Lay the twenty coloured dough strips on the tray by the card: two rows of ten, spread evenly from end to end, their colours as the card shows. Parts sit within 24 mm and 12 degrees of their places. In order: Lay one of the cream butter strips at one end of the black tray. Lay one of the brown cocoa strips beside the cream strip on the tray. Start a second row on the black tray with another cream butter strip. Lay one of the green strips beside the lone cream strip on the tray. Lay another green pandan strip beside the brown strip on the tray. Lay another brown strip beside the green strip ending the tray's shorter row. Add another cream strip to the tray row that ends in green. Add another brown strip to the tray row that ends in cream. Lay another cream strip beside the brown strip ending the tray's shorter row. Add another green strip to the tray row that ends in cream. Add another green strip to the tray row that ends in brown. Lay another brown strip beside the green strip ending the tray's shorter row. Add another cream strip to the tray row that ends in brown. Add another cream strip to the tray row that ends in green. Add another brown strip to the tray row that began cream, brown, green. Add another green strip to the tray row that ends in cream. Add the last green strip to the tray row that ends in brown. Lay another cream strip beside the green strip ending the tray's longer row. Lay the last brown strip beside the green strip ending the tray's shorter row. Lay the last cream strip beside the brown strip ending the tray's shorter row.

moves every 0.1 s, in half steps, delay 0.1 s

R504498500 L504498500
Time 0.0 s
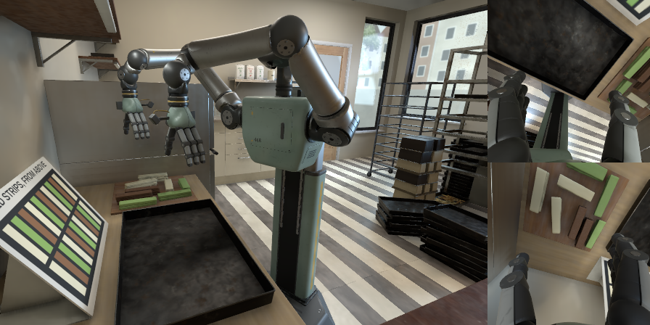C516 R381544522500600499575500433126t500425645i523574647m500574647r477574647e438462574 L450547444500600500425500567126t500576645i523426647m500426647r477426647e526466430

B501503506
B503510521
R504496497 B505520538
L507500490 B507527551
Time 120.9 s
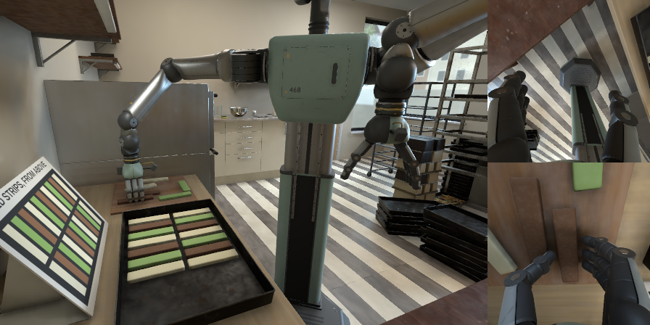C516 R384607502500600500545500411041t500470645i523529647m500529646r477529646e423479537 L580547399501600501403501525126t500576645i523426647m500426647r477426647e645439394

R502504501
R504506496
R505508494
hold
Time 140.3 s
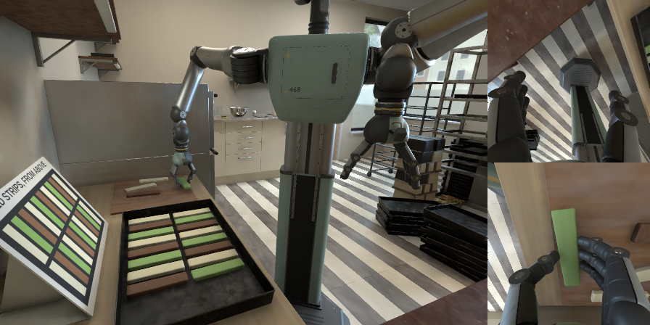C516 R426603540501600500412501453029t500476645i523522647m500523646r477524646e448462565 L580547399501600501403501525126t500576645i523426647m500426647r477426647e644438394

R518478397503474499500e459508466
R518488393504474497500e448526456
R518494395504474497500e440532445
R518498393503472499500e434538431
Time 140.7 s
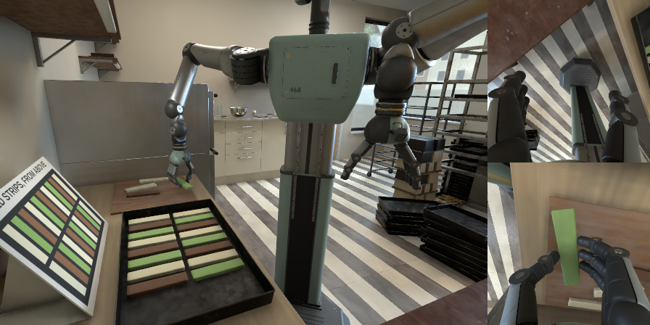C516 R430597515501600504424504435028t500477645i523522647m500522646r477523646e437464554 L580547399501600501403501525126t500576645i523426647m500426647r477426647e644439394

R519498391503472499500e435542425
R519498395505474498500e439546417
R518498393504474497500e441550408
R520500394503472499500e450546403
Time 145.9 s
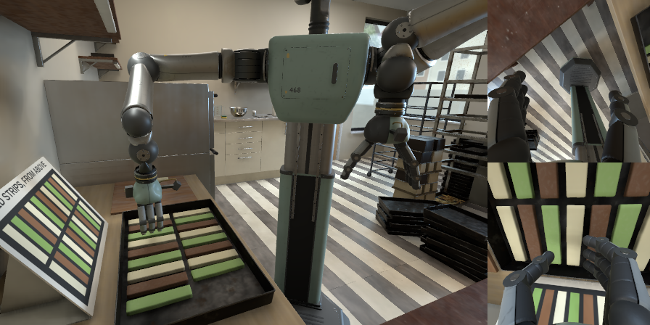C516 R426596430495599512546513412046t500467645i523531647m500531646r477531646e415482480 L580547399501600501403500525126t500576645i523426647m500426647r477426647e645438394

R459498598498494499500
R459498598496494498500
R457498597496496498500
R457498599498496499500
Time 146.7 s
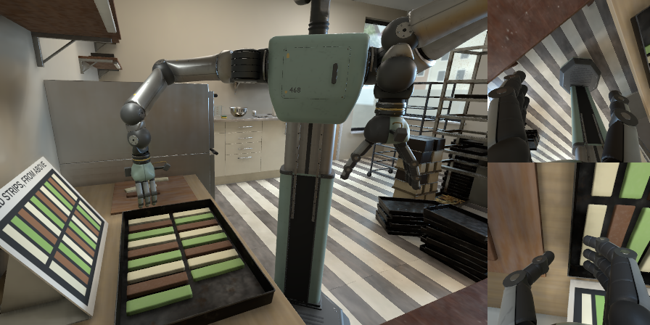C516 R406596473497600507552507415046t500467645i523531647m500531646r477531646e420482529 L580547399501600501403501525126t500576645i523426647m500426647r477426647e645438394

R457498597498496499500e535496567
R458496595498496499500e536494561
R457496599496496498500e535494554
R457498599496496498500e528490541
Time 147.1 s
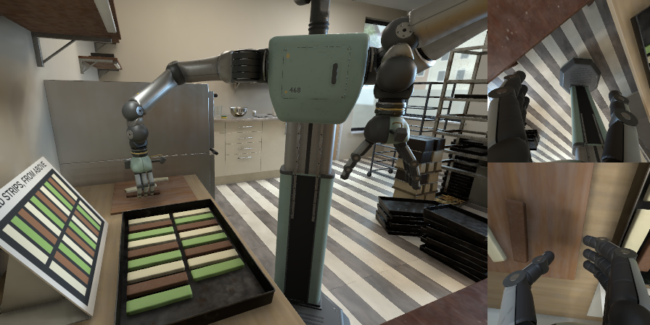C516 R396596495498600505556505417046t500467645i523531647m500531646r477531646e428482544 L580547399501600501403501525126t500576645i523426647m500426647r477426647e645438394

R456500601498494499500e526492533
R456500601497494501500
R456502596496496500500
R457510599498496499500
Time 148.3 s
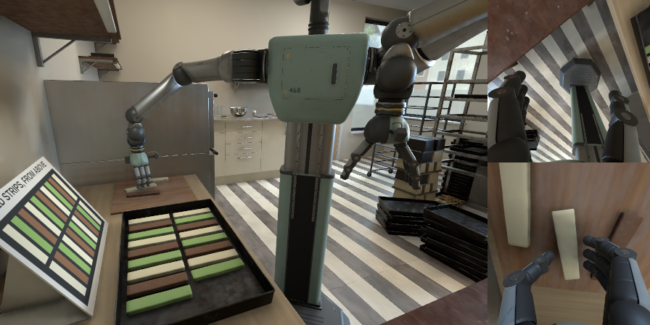C516 R377604536501600500561500421046t500467645i523531647m500531646r477531646e432482550 L580547399501600501403501525126t500576645i523426647m500426647r477426647e645439394

R501508498499496502500t500502500i500498500m500499500r500499500
R499520497499492502500t500505500i500495500m500495500r500495500
R498520499e496518491
R500512500t500505500i500495500m500495500r500495500
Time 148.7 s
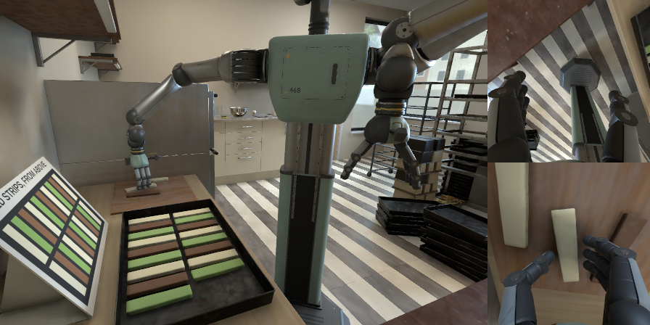C516 R377607536500600500564500423044t500469645i523529647m500530646r477530646e431483549 L580547399501600501403501525126t500576645i523426647m500426647r477426647e645439394

R502504501t500505500i500495500m500495500r500495500
R504500502t500505500i500495500m500496500r500495500
Rt500505500i500495500m500496500r500495500
Rt500501500i500495500m500495500r500495500
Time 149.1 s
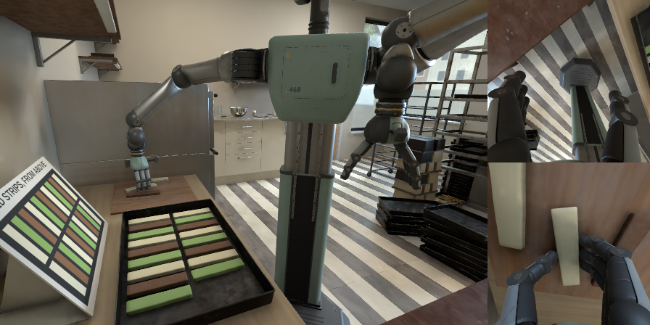C516 R376609536500600500564500423033t500473645i523524647m500524646r477524646e431485549 L580547399501600501403501525126t500576645i523426647m500426647r477426647e644438394

Ri500499500r500501500
Rt500504499i500499500m500499500r500499500
Rt500506498i500498499
R502498501r500498499
R503484499t500506498m500499499
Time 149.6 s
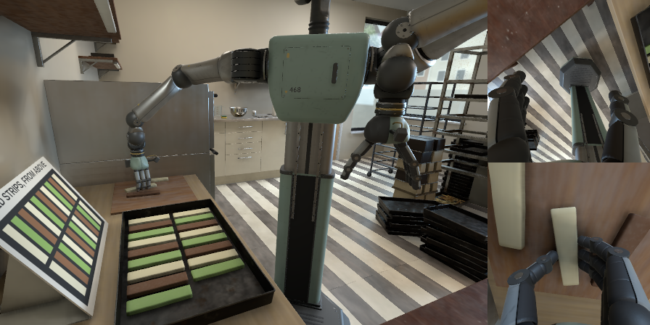C516 R377608536500600500564500423030t500475645i523522647m500522647r477523647e431485549 L580547399501600501403501525126t500576645i523426647m500426647r477426647e644438394

R505466494498500499500t500505499m500498499r500497499
R518452469498502499500
R532446442498504499500
R541456420496504498500
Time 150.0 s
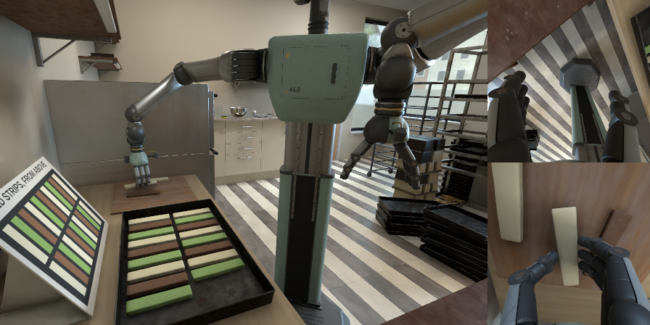C516 R380600529500600499563499422028t500476645i523522647m500522646r477522646e434480552 L580547399501600501403501525126t500576645i523426647m500426647r477426647e645438394

R544474408496504498500e503502504
R546488405496504498500
R547494403496504498500
R548498401496504498500
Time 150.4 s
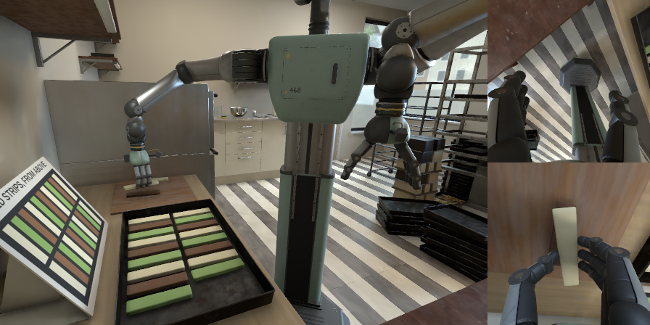C516 R388596511501600497561497421028t500476645i523522646m500522646r477522646e434480553 L580547399501600501403501525126t500576645i523426647m500426647r477426647e645439394

R547498403497506496500e480512472
R548498405496506496500e478518469
R547498403495504497500
R548498405496504498500
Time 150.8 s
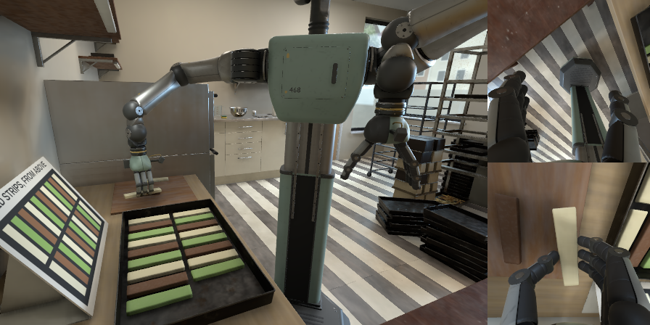C516 R398596489503600494558494419028t500476645i523522646m500522646r477522646e430483547 L580547399501600501403501525126t500576645i523426647m500426647r477426647e644438394

R548498405496504498500
R547498403496504498500
R546496405496504498500
R548496405496504498500
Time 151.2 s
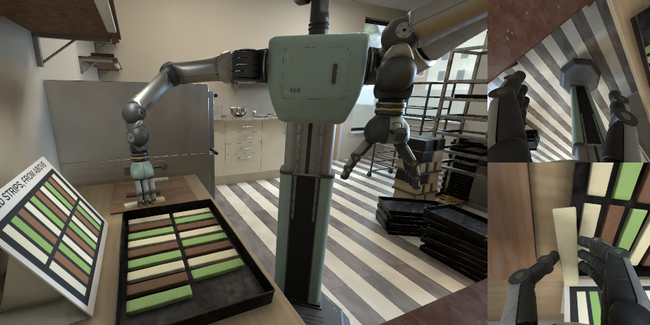C516 R409596465504600492555491417028t500476645i523522646m500522646r477522646e421483531 L580547399501600501403501525126t500576645i523426647m500426647r477426647e645439394

R549496404496504498500
R549498404496504498500
R548498405496504498500
R546498405496504498500
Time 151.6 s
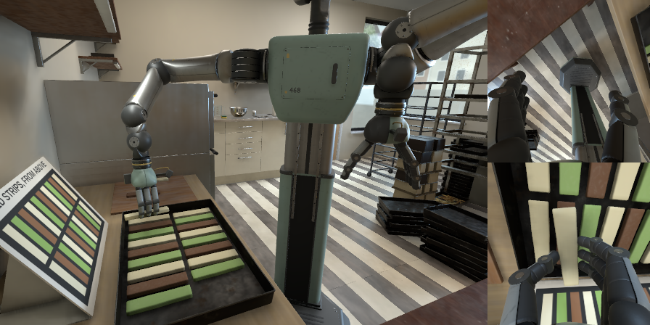C516 R418597446505599490552489416028t500477645i523522646m500522646r477522646e416483518 L580547399501600501403501525126t500576645i523426647m500426647r477426647e645438394

R546496405496504498500
R546496405496504498500
R546498405496506498500
R546498405496506498500
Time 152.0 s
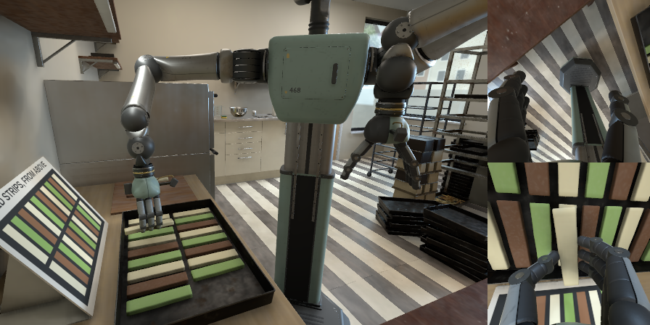C516 R429597422506599487549486414028t500477645i523522646m500522646r477522646e414482492 L580547399501600501403501525126t500576645i523426647m500426647r477426647e644438394

R547496403496504498500
R548496405496504498500
R547496403496504498500
R546498405496504498500
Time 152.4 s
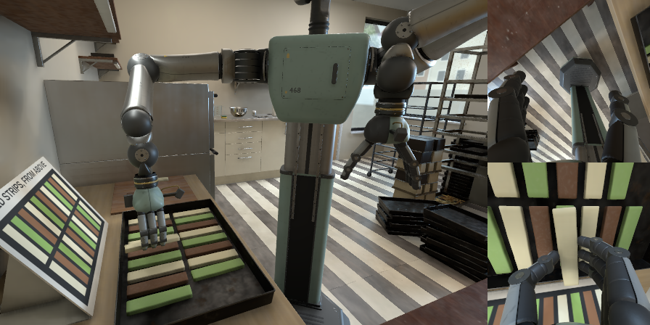C516 R438596403507599485546483413028t500477645i523522646m500522646r477522646e416483476 L580547399501600501403501525126t500576645i523426647m500426647r477426647e644438394

R546498405496504498500
R545498406496504500500
R546498405496504500500
R546504405496504498500i500497499
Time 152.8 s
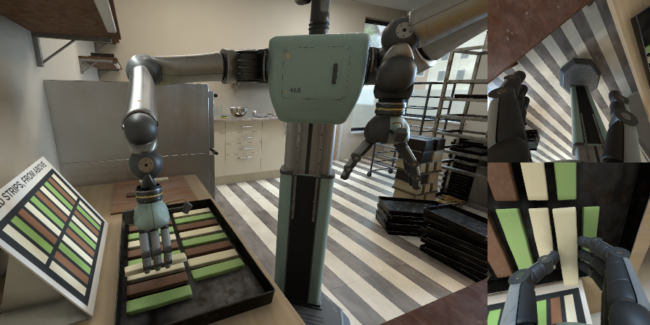C516 R449597379508598482542481412028t500477645i523522646m500522646r477522646e425487453 L580547399501600501403501525126t500576645i523426647m500426647r477426647e644438394

R545510406496504498500
R539520419496504500500
R532528438496504500500e553524444
R516528468
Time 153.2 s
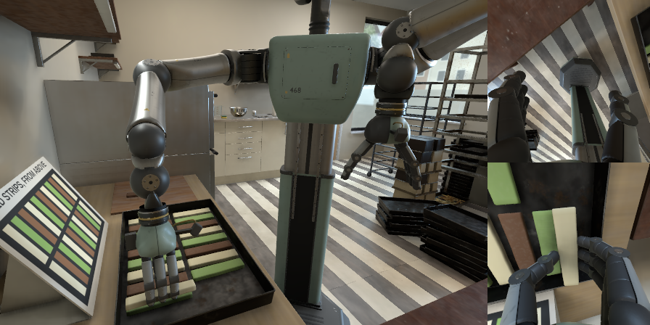C516 R458601361509598480539478411028t500476645i523521646m500522646r477522646e437492438 L580547399501600501403501525126t500576645i523426647m500426647r477426647e644438394

R507524490
hold
R499502502
R499498502
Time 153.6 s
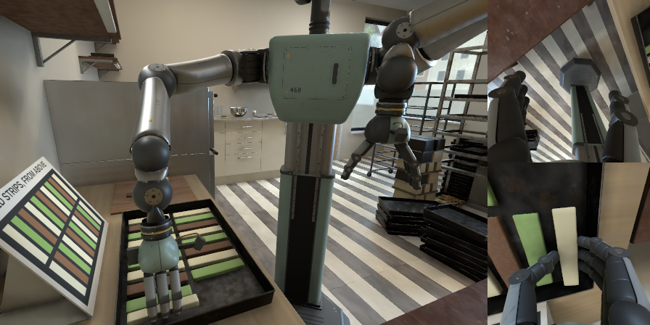C516 R459605359509598480539478411028t500476645i523521646m500522646r477522646e439494437 L580547399501600501403501525126t500576645i523426647m500426647r477426647e644438394

hold
R501498503
R497510501498502499500
R496520500498504499500
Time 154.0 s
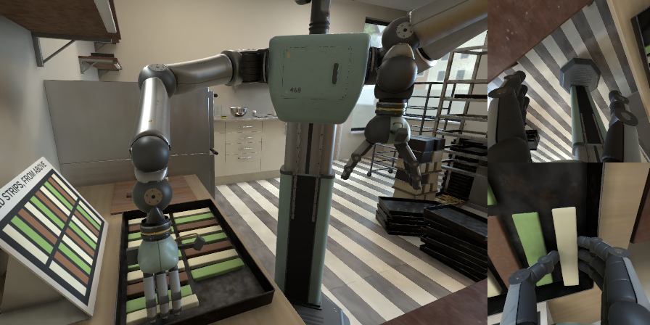C516 R459605359509597479539478411028t500476645i523521646m500522646r477522646e439494437 L580547399501600501403500525126t500576645i523426647m500426647r477426647e644438394

R497518501
R498508499500502500500
hold
hold
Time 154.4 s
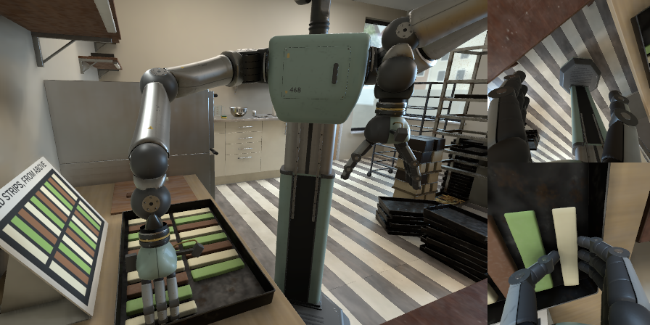C516 R458609358509597479537477410027t500477645i523521646m500522646r477522646e440497436 L580547399501600501403500525126t500576645i523426647m500426647r477426647e644438394

hold
R501498503t500502500i500498500
R501496503t500501500i500499500m500499500r500499500
R501494503t500499500i500501500m500501500r500501500
R501494503
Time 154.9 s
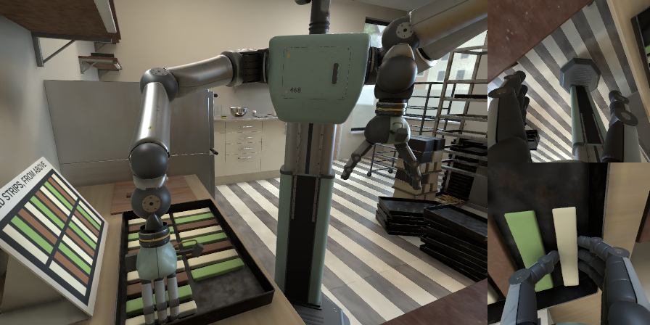C516 R458608358509597479537477410028t500476645i523521646m500522646r477522646e440497436 L580547399501600501403500525126t500576645i523426647m500426647r477426647e644438394

R501494503t500499500i500501500m500502500r500502500
R501492503t500499500i500501500
R502486501t500497500i500503500m500503500r500503500
R502478501t500496500i500504500m500503500r500504500
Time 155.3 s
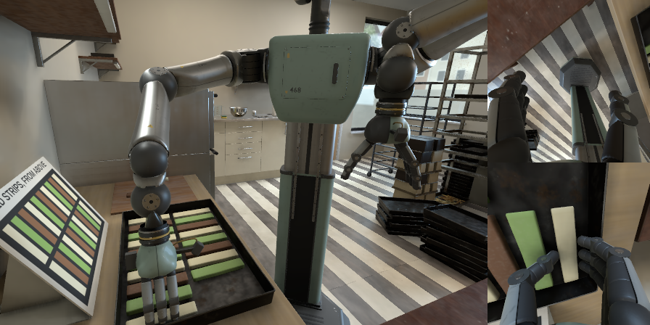C516 R458607359509597479537477410031t500475645i523523646m500524646r477524646e440496437 L580547399501600501403501525126t500576645i523426647m500426647r477426647e644438394

R502472501i500504500m500503500
R501470503
R500472504
R499476502t500499500i500501500m500501500
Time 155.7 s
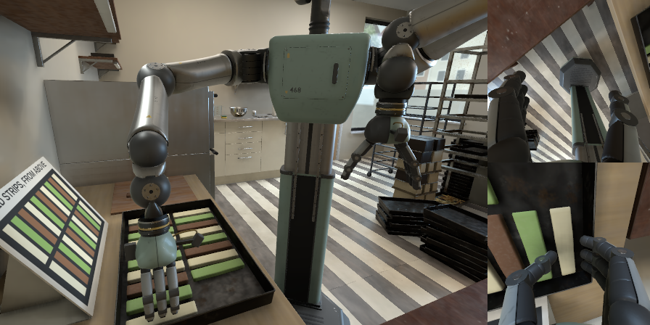C516 R458601359509597479537477410037t500472645i523527647m500527646r477527646e438493438 L580547399501600501403500525126t500576645i523426647m500426647r477426647e644438394

R502486501
hold
hold
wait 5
R496490512t500496500i500504500m500504500r500504500
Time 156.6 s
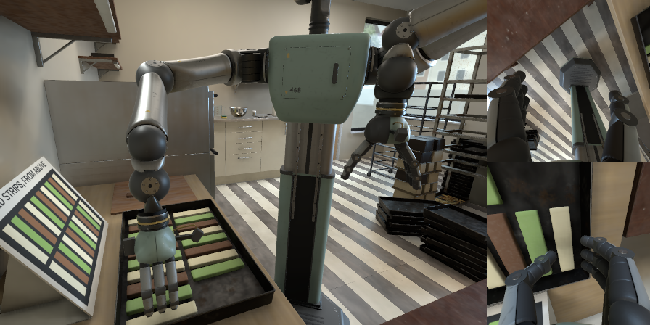C516 R458600359509597479537477410039t500471645i523527647m500527646r477527646e437492438 L580547399501600501403501525126t500576645i523426647m500426647r477426647e644438394

R491482527
R477480554503500499500r500503500e468480533
R466486581504500500500e456480552
R459492594504502502500e451486565
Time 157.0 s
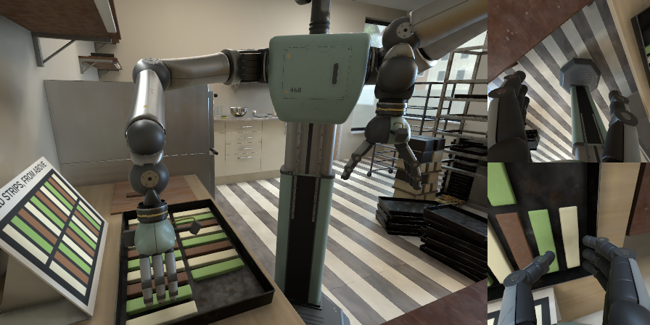C516 R455597365509598480537478410045t500468645i523531647m500531646r477531647e433489443 L580547399501600501403500525126t500576645i523426647m500426647r477426647e645438394

R459496598504502502500e454488573
R458496600e458488573
R457498602504500500500e462490579
R459498598504500500500e468496580
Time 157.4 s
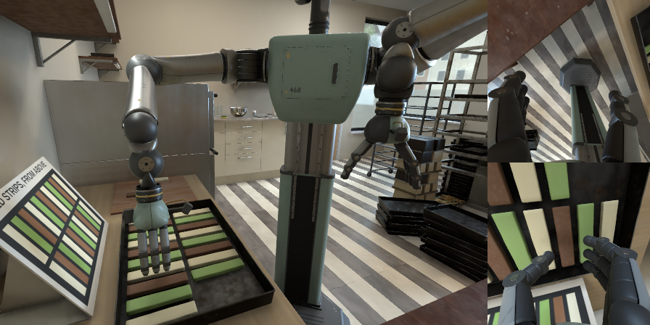C516 R446596386507598482536481409046t500467645i523531647m500531646r477531647e422486460 L580547399501600501403500525126t500576645i523426647m500426647r477426647e644438394

R459498598504502500500e474494579
R457498599505502503500
R459498598
R458498600504500502500
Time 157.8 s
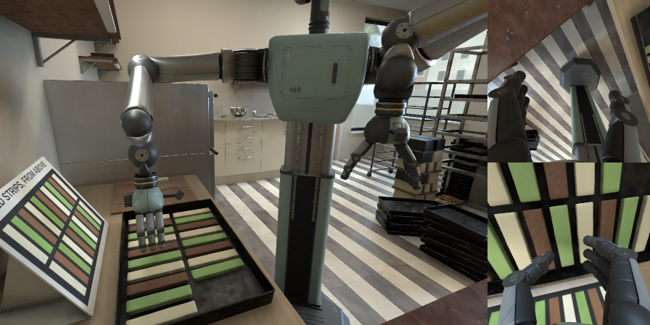C516 R435596410506599485536484408046t500467645i523531647m500531646r477531647e414484484 L580547399501600501403501525126t500576645i523426647m500426647r477426647e644438394

R459498598504502500500
R459498598506502501500
R459498598
R459498598504500502500
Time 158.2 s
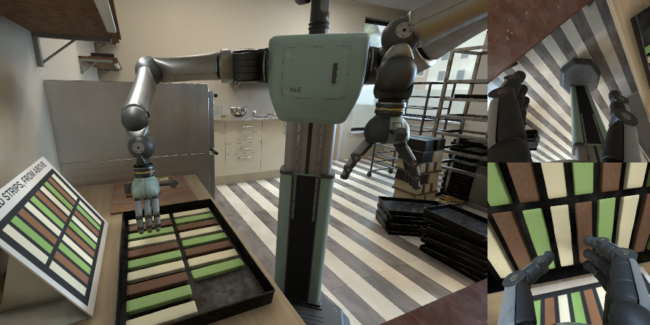C516 R426596429505599488535487407046t500467645i523531647m500531646r477531647e414483499 L580547399501600501403501525126t500576645i523426647m500426647r477426647e644438394

R459498598504502502500
R460498596504502502500
R457498597504500502500e522498576
R457498597505500503500e524502573
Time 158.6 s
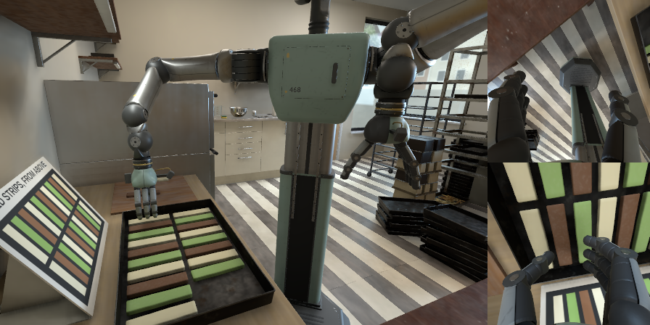C516 R417596450504599490534490407046t500467645i523531647m500531646r477531647e416481518 L580547399501600501403501525126t500576645i523426647m500426647r477426647e644438394

R457498597
R458498600504502502500
R458498600504502502500
R457498597505502503500
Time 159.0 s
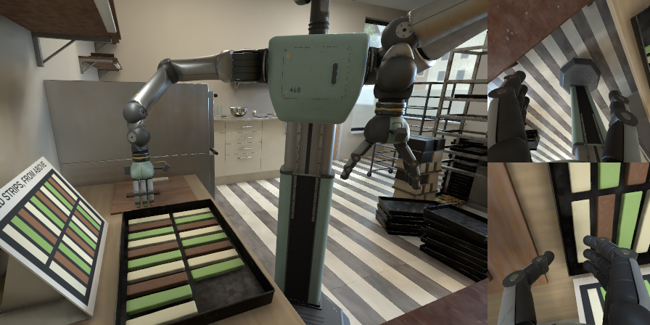C516 R407596472503600493534493406046t500467645i523531647m500531646r477531647e422481535 L580547399501600501403501525126t500576645i523426647m500426647r477426647e645438394

R457498599
R457498597504500502500e524492541
R460500596504500502500e524496537
R460504596504502502500
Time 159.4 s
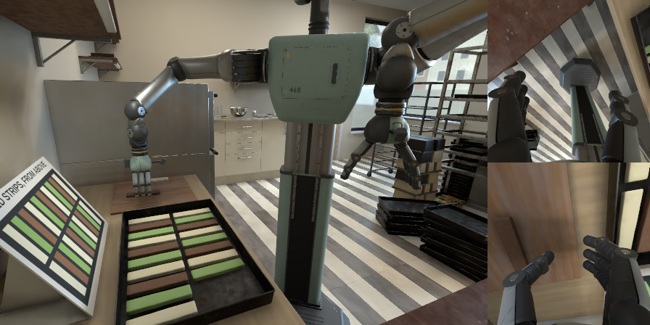C516 R397596494502600496534496406046t500467645i523531647m500531646r477531647e428478545 L580547399501600501403501525126t500576645i523426647m500426647r477426647e645438394

R458510595505502503500
R465520583
R475528563504500502500
R485528537
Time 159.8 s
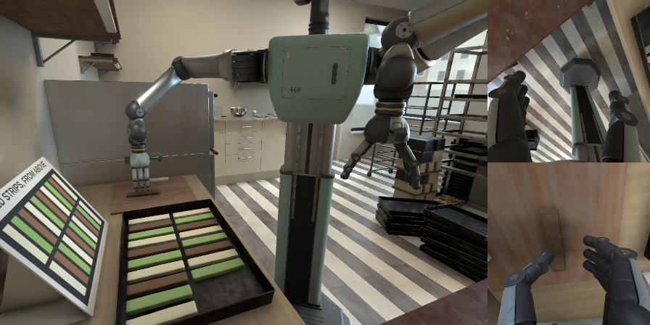C516 R387600515501600499533499405046t500467645i523531647m500531646r477531647e431477549 L580547399501600501403501525126t500576645i523426647m500426647r477426647e645439394

R495522515
R501510503
hold
hold
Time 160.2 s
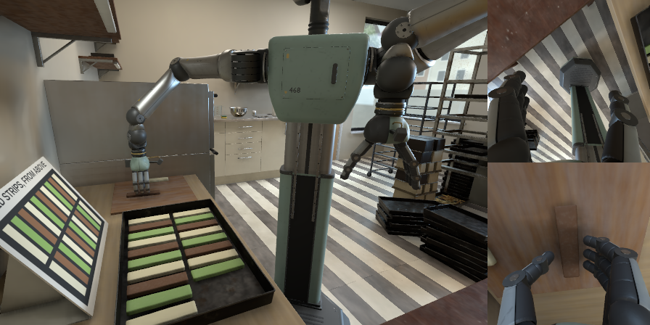C516 R386604518501600500533500406046t500467645i523531647m500531646r477531647e430478547 L580547399501600501403501525126t500576645i523426647m500426647r477426647e645439394

hold
hold
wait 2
R503498499
hold
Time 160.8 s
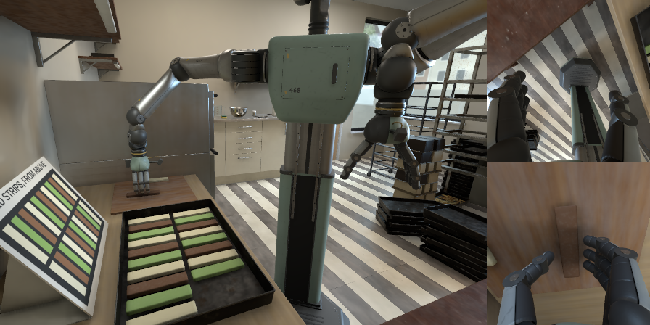C516 R386604518500600500533500405046t500467645i523531647m500531646r477531647e430478547 L580547399501600501403501525126t500576645i523426647m500426647r477426647e645439394

hold
hold
R504510502t500503500i500497500m500497500r500497500
R505520503t500505500i500495500m500495500r500495500e495514493
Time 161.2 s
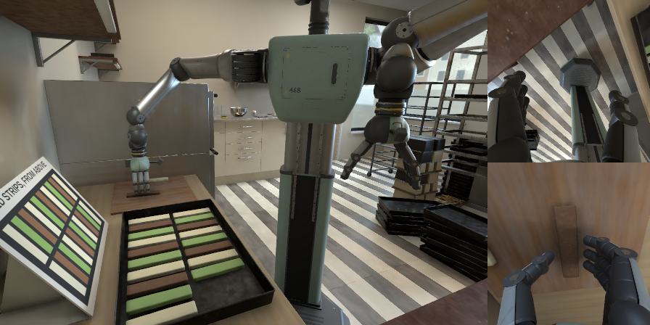C516 R386605518500600500533500405046t500468645i523531647m500531646r477530647e429478547 L580547399501600501403501525126t500576645i523426647m500426647r477426647e645439394

R505520503e495512493
R504514500t500505500i500495500m500495500r500495500e495510493
R502508501t500505500i500495500m500496500r500495500
R502500501t500505500i500495500m500496500r500495500
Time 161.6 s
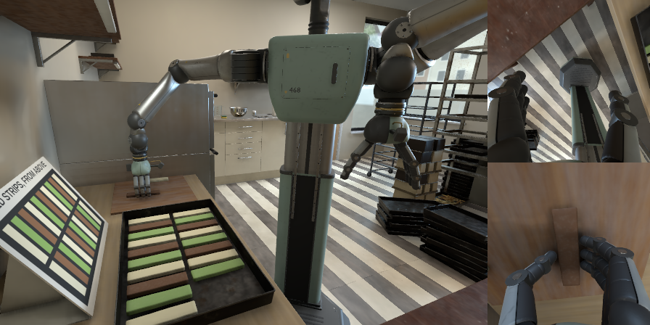C516 R386609518500600500533500406036t500472645i523526647m500526646r477525646e429480546 L580547399501600501403501525126t500576645i523426647m500426647r477426647e645439394

Rt500505500i500495500m500496500
Rt500501500i500495500m500496500r500495500
Ri500500499m500495500r500501500
Rt500503499i500499500m500499500r500499500
Rt500506498i500499499r500499499
R502498501i500498500
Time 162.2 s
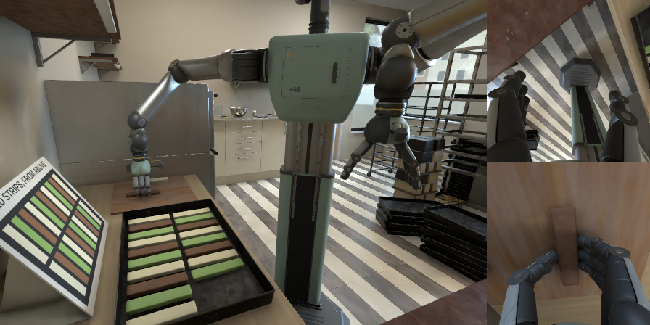C516 R386609518500600500533500406030t500474645i523522647m500522647r477523647e429480546 L580547399501600501403501525126t500576645i523426647m500426647r477426647e644438394

R503486499502500501500r500498500
R507468495m500499499
R524452474
R543446450502498501500
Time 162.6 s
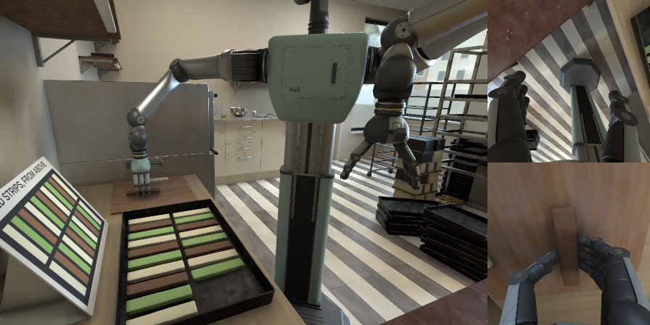C516 R387604517500600501533501405029t500476644i523522647m500522646r477522647e430479547 L579547399501600501403501525126t500576645i523426647m500426647r477426647e644438394

R555458431504498502500
R562476422504500502500e494506490
R565488416504500502500t500503500i500497499m500498500r500498499
R565494416504498500500
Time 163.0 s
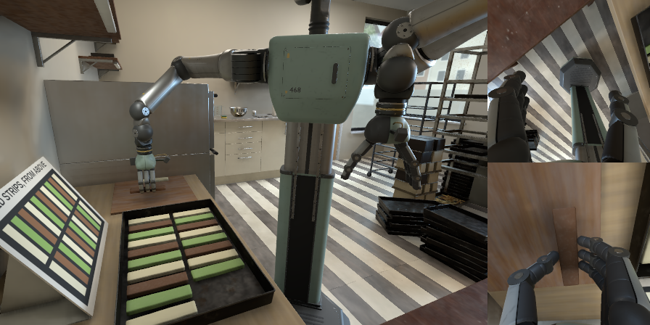C516 R399597501498600503533503406029t500476644i523522647m500522646r477522647e431477549 L580547399501600501403501525126t500576645i523426647m500426647r477426647e645439394

R566498419
R567498417502498501500
R568496418504498502500
R568496420
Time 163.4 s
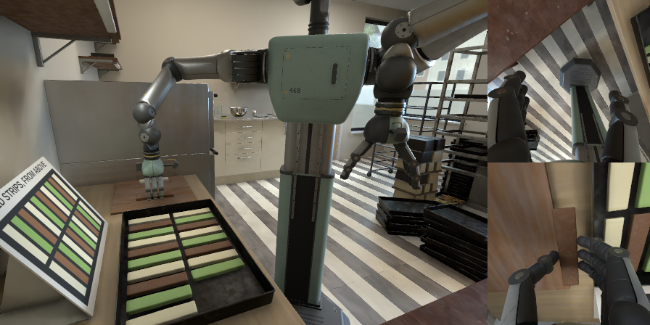C516 R413597483497600506535506406028t500476645i523521646m500522646r477522646e424479539 L580547399501600501403501525126t500576645i523426647m500426647r477426647e644439394

R567498417503500499500
R564500418504500500500
R564498418504498502500
R566498419504498502500
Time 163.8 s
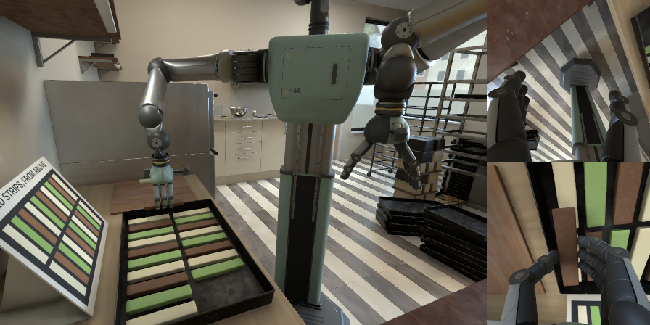C516 R429597462497600509536509407028t500476645i523521646m500522646r477522646e415483514 L580547399501600501403501525126t500576645i523426647m500426647r477426647e644439394

R567498417e487510379
R566498419504500502500e496508375
R564496418504498502500e505506375
R567498417504498502500
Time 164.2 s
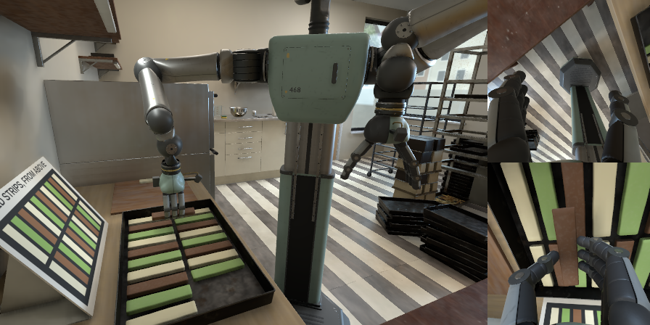C516 R442597446496599511536512407028t500476645i523521646m500522646r477522646e414484494 L580547399501600501403501525126t500576645i523426647m500426647r477426647e644438394

R564496418
R567498417502500501500
R564498418504498502500
R564498418504498502500e552510389
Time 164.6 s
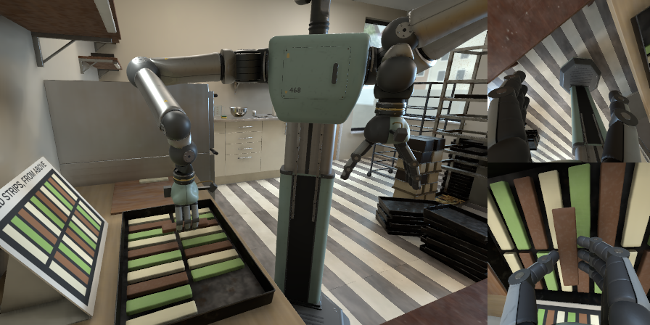C516 R456597427494599513537514408028t500476645i523521646m500522646r477522646e419487468 L580547399501600501403501525126t500576645i523426647m500426647r477426647e644438394

R565498416e558506395
R566498414502498501500
R565498416504498502500
R565500421e577494409
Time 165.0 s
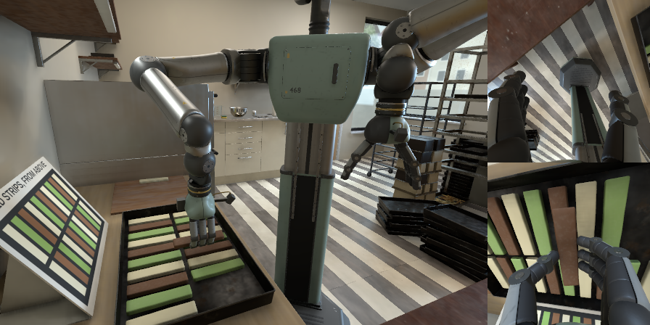C516 R470597408493598516538517409028t500476645i523521646m500522646r477522646e430488446 L580547399501600501403501525126t500576645i523426647m500426647r477426647e644438394

R564506418502500501500e587492412
R559510420502498501500
R552522432502498501500
R541530449
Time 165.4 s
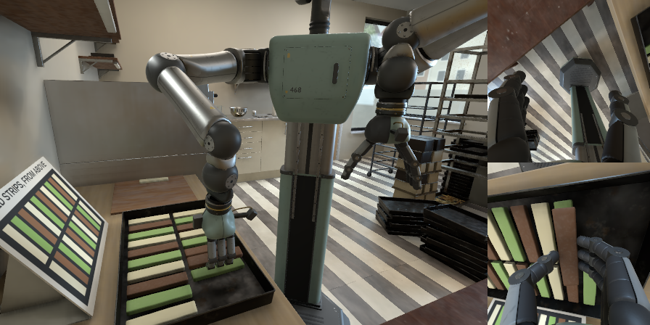C516 R484599391492598519538520410028t500476645i523521646m500522646r477522646e448489428 L580547399501600501403500525126t500576645i523426647m500426647r477426647e644438394

R523528472499500502500
R506524492
hold
R498502504
